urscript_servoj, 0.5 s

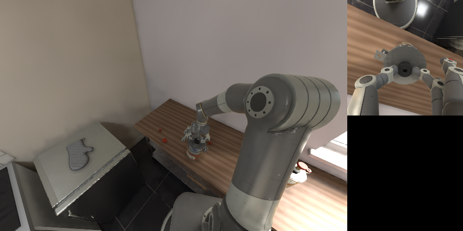R joints 5 20 19 119 -22 49 -75, 505 91 204, 0 0 -100, 14 99 0, 33, tips 0 -30 175, 30 96 176, 0 26 177, -30 95 176. Torso joints 899. Base. Camera 21 171 883, 71 13 -69, 18 -98 0
servoj([0.0852, 0.3476, 0.3276, 2.0834, -0.3912, 0.8561, -1.3112])
rq_move(200)
set_thumb([0.000, -0.030, 0.175])
set_index([0.030, 0.096, 0.176])
set_middle([0.000, 0.026, 0.177])
set_ring([-0.030, 0.095, 0.176])
set_torso([0.899])
set_base([0.000, 0.000, 0.0000])

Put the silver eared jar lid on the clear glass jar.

servoj([0.1009, 0.3588, 0.3301, 2.0954, -0.3577, 0.8160, -1.3051])
rq_move(225)
set_thumb([0.000, -0.006, 0.166])
set_middle([0.000, -0.009, 0.162])
set_base([0.000, 0.000, 0.0002])
